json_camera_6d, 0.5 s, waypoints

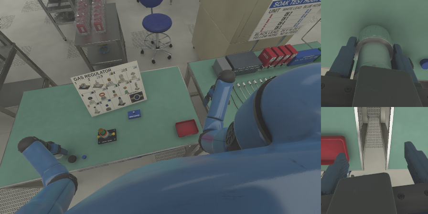R 321 -34 866, 0 49 87, 92 -34 19, 94. L -608 283 837, 0 49 87, 98 -19 10, 58. Base. Camera 916, 0 -49 -87
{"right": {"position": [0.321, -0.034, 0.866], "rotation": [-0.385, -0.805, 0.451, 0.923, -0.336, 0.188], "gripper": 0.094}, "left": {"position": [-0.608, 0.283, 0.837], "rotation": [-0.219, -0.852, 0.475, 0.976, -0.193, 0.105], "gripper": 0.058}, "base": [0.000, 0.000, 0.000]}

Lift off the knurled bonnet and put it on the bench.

{"right": {"position": [0.321, -0.033, 0.866], "rotation": [-0.385, -0.805, 0.451, 0.923, -0.336, 0.189], "gripper": 0.094}, "left": {"position": [-0.608, 0.289, 0.848], "rotation": [-0.219, -0.852, 0.475, 0.976, -0.192, 0.105], "gripper": 0.073}, "base": [0.000, 0.000, 0.000]}
